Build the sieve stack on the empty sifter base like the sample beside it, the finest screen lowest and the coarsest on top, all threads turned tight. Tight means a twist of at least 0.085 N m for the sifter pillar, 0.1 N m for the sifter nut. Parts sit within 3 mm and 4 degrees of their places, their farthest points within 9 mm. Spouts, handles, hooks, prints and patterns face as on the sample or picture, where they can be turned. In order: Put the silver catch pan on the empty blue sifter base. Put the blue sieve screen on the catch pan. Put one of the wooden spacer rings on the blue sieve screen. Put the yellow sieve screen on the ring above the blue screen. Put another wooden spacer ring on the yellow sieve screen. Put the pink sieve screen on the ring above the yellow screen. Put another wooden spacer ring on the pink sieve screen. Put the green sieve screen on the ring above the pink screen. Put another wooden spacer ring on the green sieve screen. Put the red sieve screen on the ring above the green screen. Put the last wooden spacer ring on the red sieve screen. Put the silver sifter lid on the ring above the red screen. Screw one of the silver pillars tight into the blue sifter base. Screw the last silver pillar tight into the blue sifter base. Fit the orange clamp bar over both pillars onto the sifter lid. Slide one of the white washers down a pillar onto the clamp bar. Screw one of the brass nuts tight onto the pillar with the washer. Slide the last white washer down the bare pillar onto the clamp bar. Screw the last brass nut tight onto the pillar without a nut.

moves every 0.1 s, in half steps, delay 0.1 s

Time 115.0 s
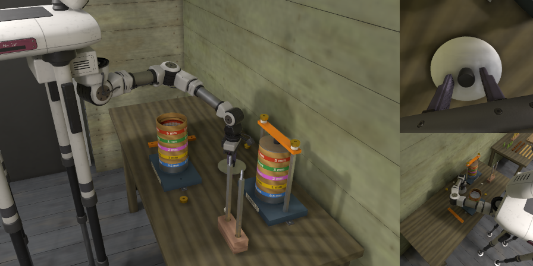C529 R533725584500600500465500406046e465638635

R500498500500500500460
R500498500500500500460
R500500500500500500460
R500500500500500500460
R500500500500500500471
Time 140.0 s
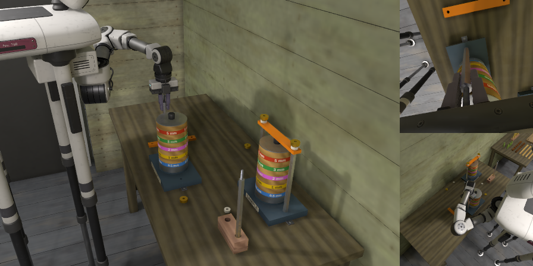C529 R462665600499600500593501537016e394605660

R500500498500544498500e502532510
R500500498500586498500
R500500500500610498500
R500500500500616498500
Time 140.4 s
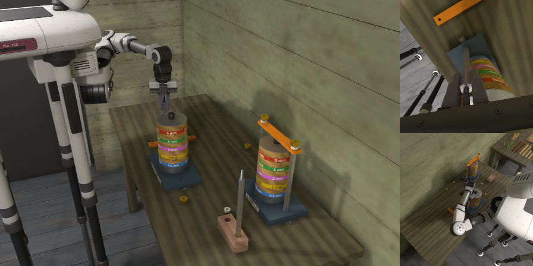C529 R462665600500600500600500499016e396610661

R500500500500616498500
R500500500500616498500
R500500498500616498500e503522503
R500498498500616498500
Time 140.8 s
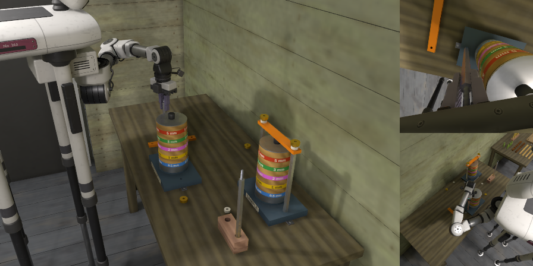C529 R462666600500600500569500427016e398620663

R500498500500616498500e494498499
R500498500500618500500e499506502
R498498500500616500500e490488500
R498498500500616500500e498502500
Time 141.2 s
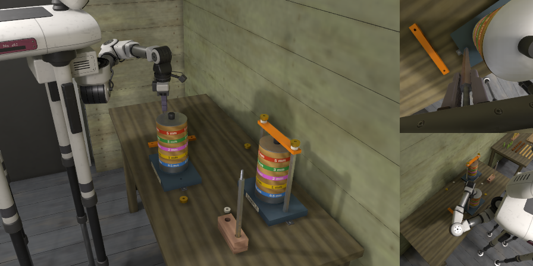C529 R462666600500600499495499400016e398621663

R498500500500616500500e498494499
R500500500500616500500e499502502
R500500500500616498500e500508500
R500500500500616498500e498500499
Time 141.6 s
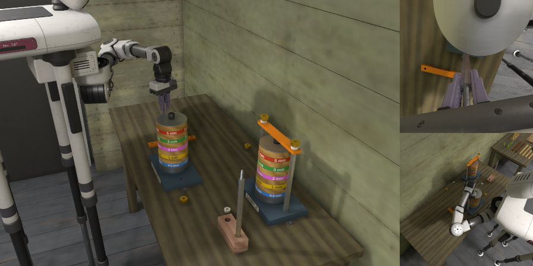C529 R462666600500600499425499434016e398620663

R500498500500616498500
R498498500501616498500e498498499
R500498500501616498500e500502500
R500498500501616498500e493484497
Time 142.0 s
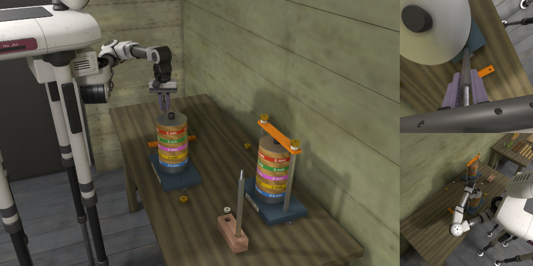C529 R462666600500600499400500508016e399622663

R500498500501618498500e498502500
R500500500501616498500e496500501
R500500500501616498500e500502500
R500500500501616498500e499508502
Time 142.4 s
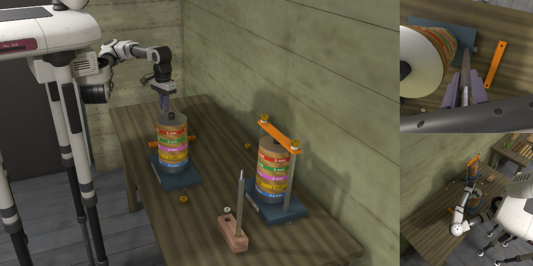C529 R462666600500600499437501578016e399621663

R500500500501616498500e494500501
R500500500500616498500
R500498500500616498500e507530503
R500498500500610498500
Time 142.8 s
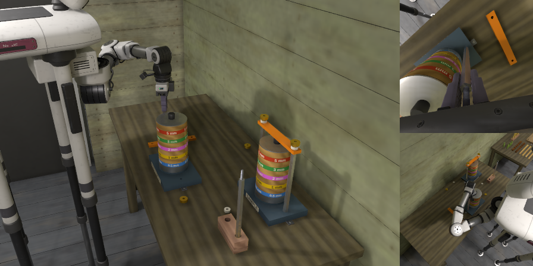C529 R462666600500600499512501599016e399622663

R500498500500572498500
R500498500500530498500
hold
hold
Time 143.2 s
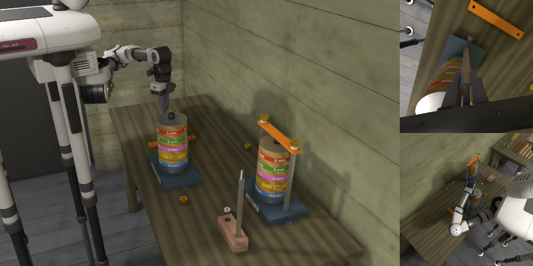C529 R462666600500600499552501586016e401628664

R500500500500500500510
hold
hold
hold
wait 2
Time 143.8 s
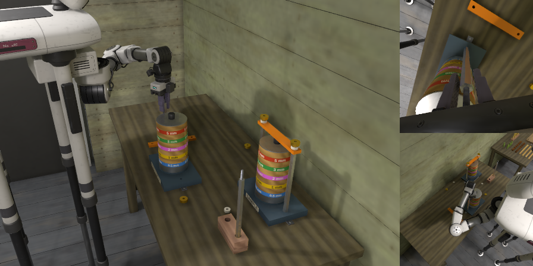C529 R462666600500600499552501585026e401628664

R500500500500492500500
R500500500500456500500
R500500500500414500500
R500500500500390500500
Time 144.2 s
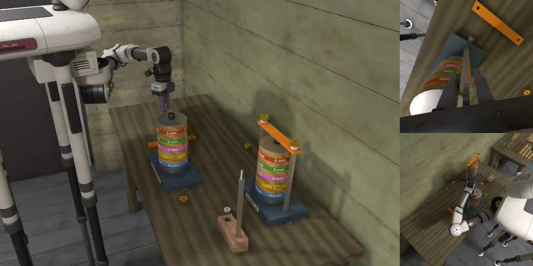C529 R462666600500600499535501594026e400626664

R500500498498384500500e480448494
R500500498498384500500
R500500500498384500500
R500500500500384500500
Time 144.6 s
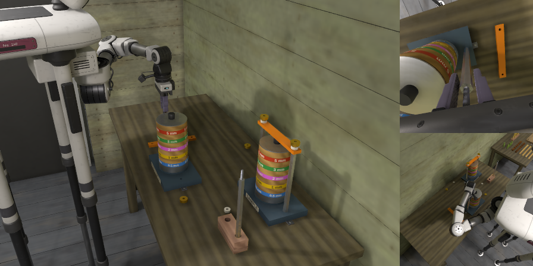C529 R462666600500600499457501590026e397616662

R500498500500384500500
R500500500498384500500
R500500500498384500500e481444482
R500500500498384500500e489464486
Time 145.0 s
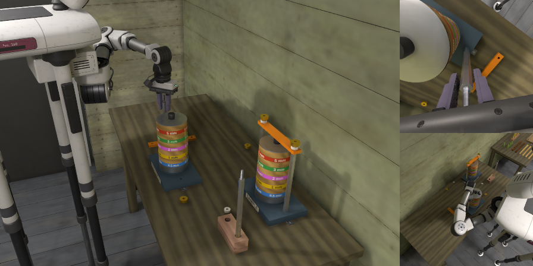C529 R462666600500600499405501532026e394606660

R500500500500384500500e494480493
R500500500500384500500e501508504
R500500500500384500500e501496498
R500500500498384500500e499508502
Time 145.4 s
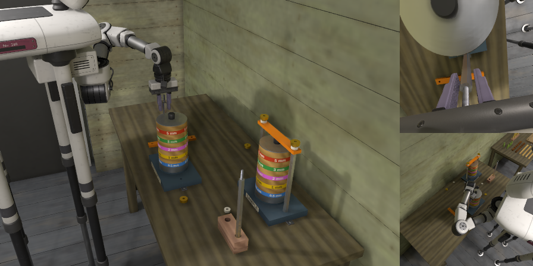C529 R462666600500600499411500454026e393601658

R500500500498382500500e495492497
R500500500498384500500e500504500
R500500500500384500500e500500500
R500500500500384500500e504508501
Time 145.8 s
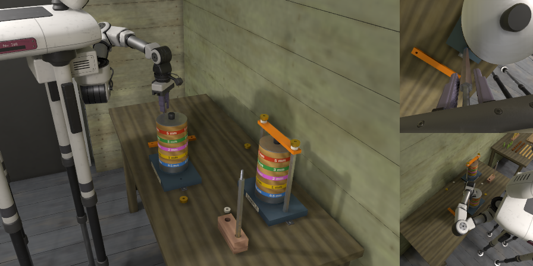C529 R462666600500600499472499404026e392601658

R500500500500384500500e500494498
R500500500500384500500e502500500
R500500500500384500500e501492496
R500500500498384500500e500500498
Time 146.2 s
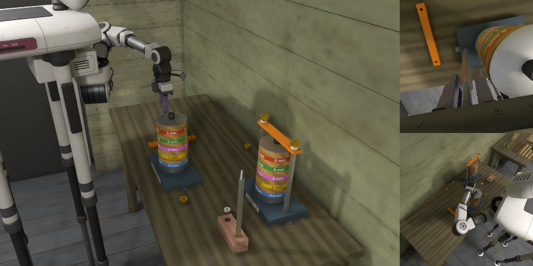C529 R462666600501600499550499413026e392601658

R500500500498384500500e500506502
R500500500498384500500e500506502
R500500500500390500500e500498500
R500500500500428502500
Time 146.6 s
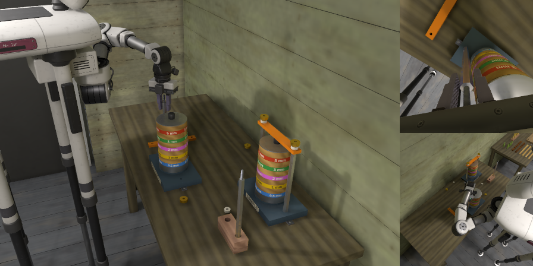C529 R462666600501600499597499476026e392602658

R500500500500470500500
hold
R500500500500500500474
hold
